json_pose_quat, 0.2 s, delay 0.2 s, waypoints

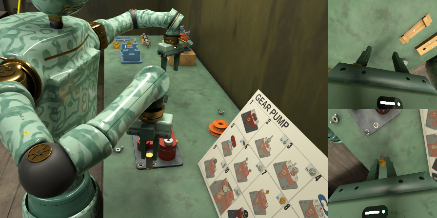R 433 -176 121, 0 0 -100, 99 10 0, 20. L 368 374 143, -1 0 -100, -57 -82 0, 59. Base. Camera 587 -750 607, -18 85 -50, 97 23 4
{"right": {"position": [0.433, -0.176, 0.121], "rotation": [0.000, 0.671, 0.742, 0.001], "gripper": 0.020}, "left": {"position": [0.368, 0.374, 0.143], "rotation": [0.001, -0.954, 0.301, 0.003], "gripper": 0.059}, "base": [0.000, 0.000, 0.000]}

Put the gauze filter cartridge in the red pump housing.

{"right": {"position": [0.397, -0.089, 0.122], "rotation": [-0.006, 0.593, 0.806, 0.005], "gripper": 0.014}, "left": {"position": [0.368, 0.373, 0.143]}, "base": [0.000, 0.000, -0.001]}
